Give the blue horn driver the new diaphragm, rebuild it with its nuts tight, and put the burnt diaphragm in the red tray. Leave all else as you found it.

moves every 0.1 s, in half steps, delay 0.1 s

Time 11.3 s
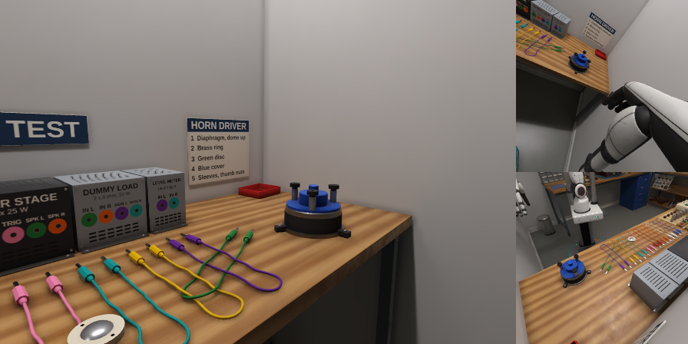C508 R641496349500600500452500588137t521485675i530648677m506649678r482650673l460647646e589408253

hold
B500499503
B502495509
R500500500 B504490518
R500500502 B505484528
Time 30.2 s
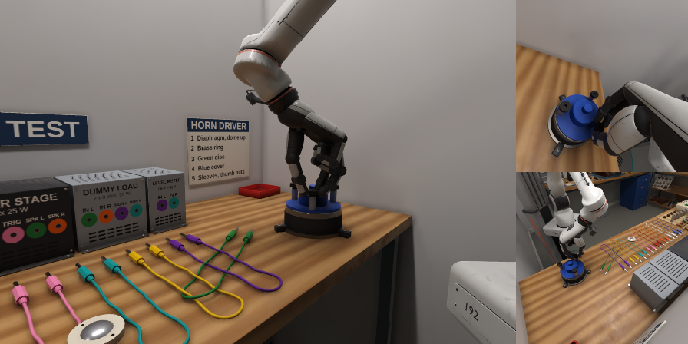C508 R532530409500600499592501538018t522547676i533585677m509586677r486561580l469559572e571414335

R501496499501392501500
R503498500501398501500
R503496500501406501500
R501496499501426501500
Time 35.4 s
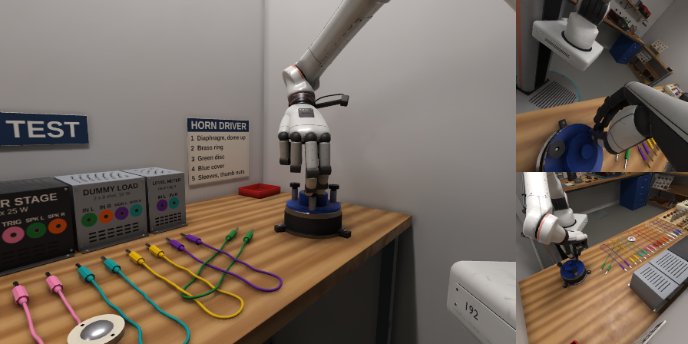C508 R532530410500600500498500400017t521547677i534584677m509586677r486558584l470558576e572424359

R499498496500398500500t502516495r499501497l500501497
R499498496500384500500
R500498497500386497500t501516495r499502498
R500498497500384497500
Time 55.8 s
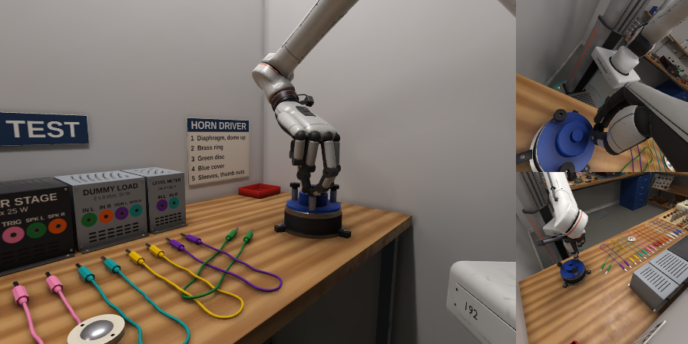C508 R532529410498600500566501425017t522547677i533584677m509585678r486558581l469559573e565425356

R502498496500384497500
R502498496500386497500
R502498496501386499500
R503498497501384499500
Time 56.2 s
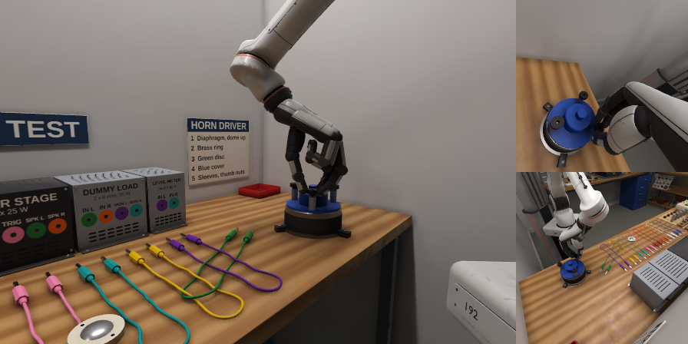C508 R532529409499600499600501503017t522546677i533584677m509585677r486560580l469560572e565418343

R503498497501388499500
R503498497503390500500
R503498497501390501500
R503498497501398501500t499515495r499502499
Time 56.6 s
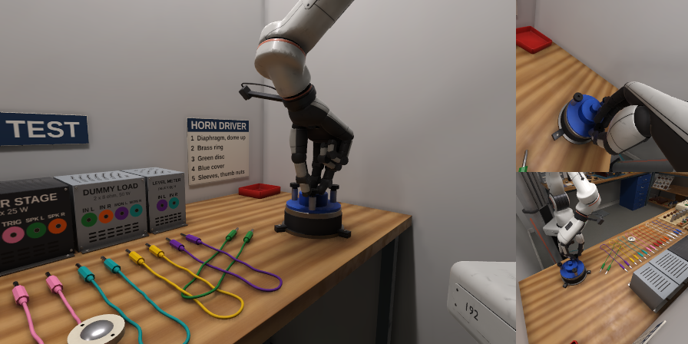C508 R532529409500600499564501577017t522546677i533584677m509585677r486560580l469560572e579410327

R503498497501406501500
R503498497501422501500
R503498497501442501500
R504498499501452501500
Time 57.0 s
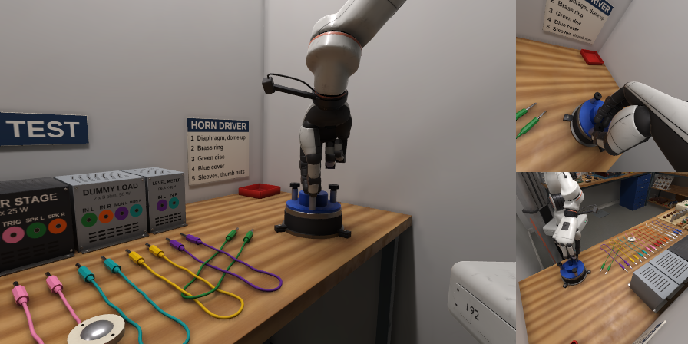C508 R532529409501600499509501600017t522547676i533585678m509585677r485561579l469560572e593407316

R504498499501454501500t498513496
R503498500501456501500
R503498500500472503500
hold
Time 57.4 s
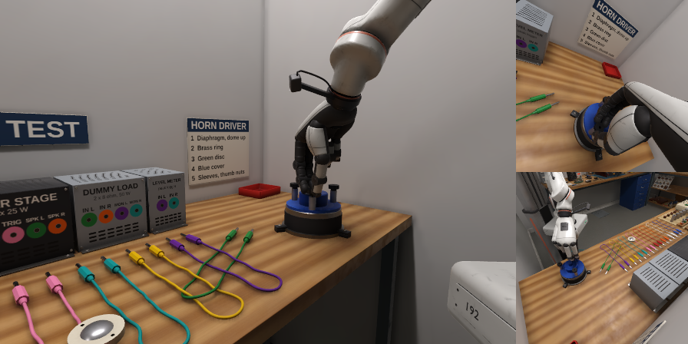C508 R532529409501600500472500596017t522547676i533585678m509586678r485561579l469560572e597407311

hold
hold
R501498501500500500500t499507498i500497499m500497499
R501498501500502500500t500501500i500499500m500499500
R501498499500518500500t500499500i500501500m500501500l500500501
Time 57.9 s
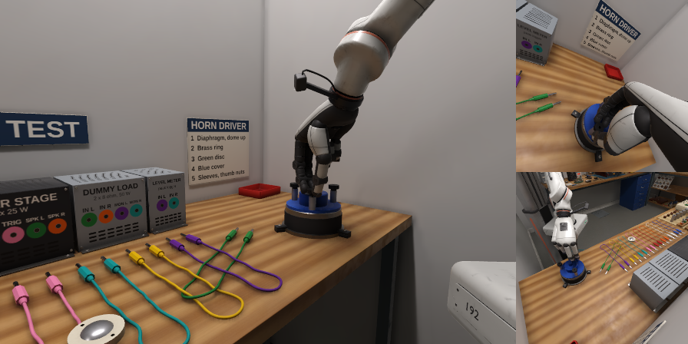C508 R532529409500600500471500596018t522547676i534585678m509586678r485561579l469560572e598407311

R501498499500534500500t500499500i500502500m500502500l500500501
R500498500501542499500t500498500i499502500m500502500l501500500
R501498501501546499500t500497500i499502500m500502500l501500500
R500500500501546499500t500495500i500505500m500505500r500499502l500499502
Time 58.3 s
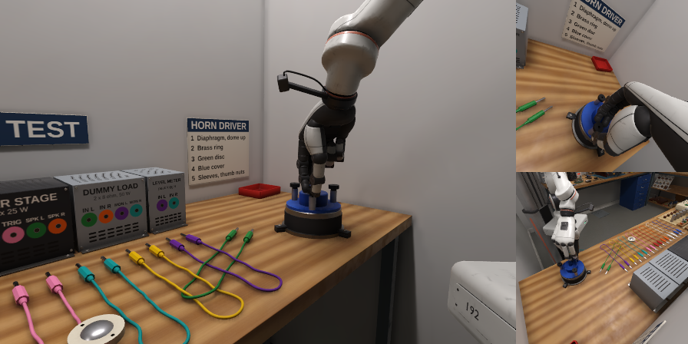C508 R533529409500600500496500600023t522545677i533588678m509589678r485561579l468560572e596407312

R499500501499560499500r501497508l501497507
R499500501499580499500r500498505l501498505
R497500500499596499500t500499500r500498508l501498507
R499502499499602499500r500498507l500500504
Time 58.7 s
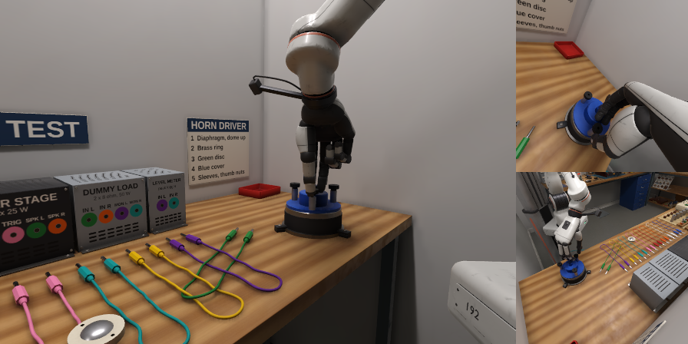C508 R533529409499600500547500588031t522540676i533593678m509593678r486559585l469557578e589408319

R500502500499608499500r500499507l501500502
R500502500497612497500r500500503l501500502
R499504499497612497500r500500502
R499504499497614500500l500500502
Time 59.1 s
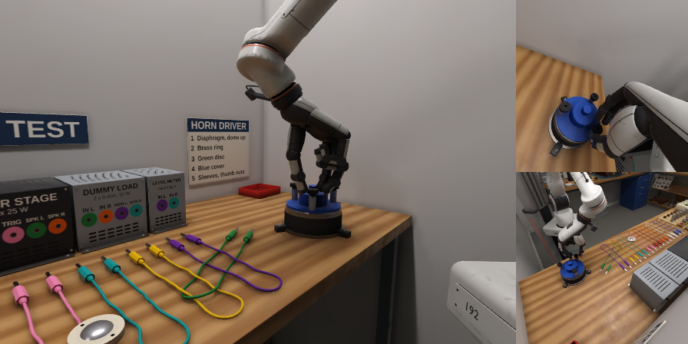C508 R533529409500600501597500524032t522540676i533593678m509593678r486557593l469556582e571413334

R500502500497612500500l501499502
R503502500499612501500
R501502499497614503500
R501500499497614503500
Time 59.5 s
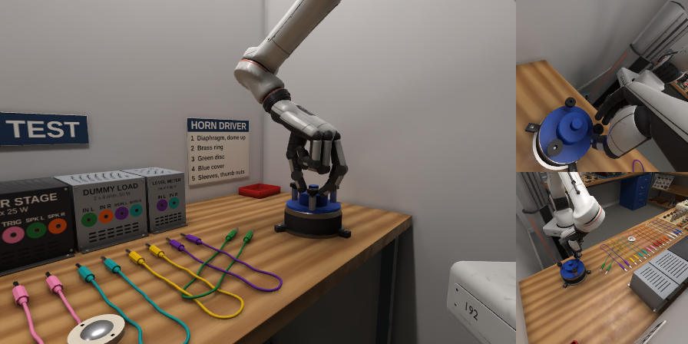C508 R532529409501600501581500441032t522540676i533593678m509593678r486557594l470556584e562422350

R501500501498612504500
R501500499500614503500
R501496499500596503500
R500496500500554506500
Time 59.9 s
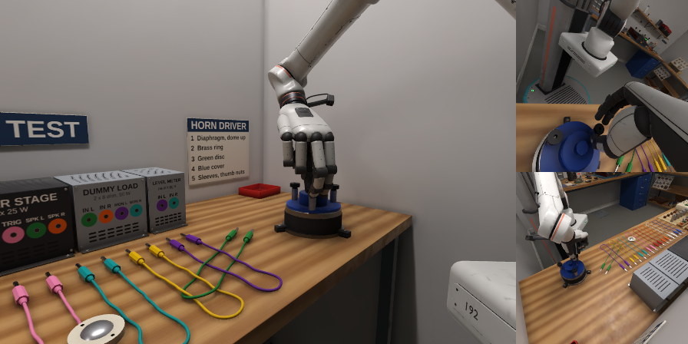C508 R533529409502600500510500401032t522540676i533593678m509593678r486557594l470555584e568425359

hold
hold
R501498499
Rt500504500i500496500m500495500
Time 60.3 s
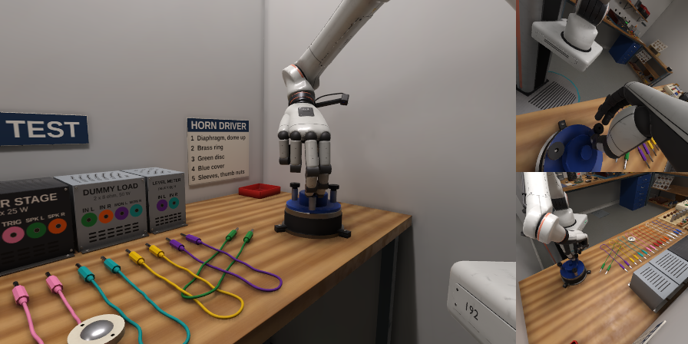C508 R532529409500600500496500400032t522540676i533593678m509593678r486557594l470555584e572424359

Rt500505500i500490500
Ri500495500m500495500
Rt500504500i500495500m500494500
Rt500501500i500499500m500499500
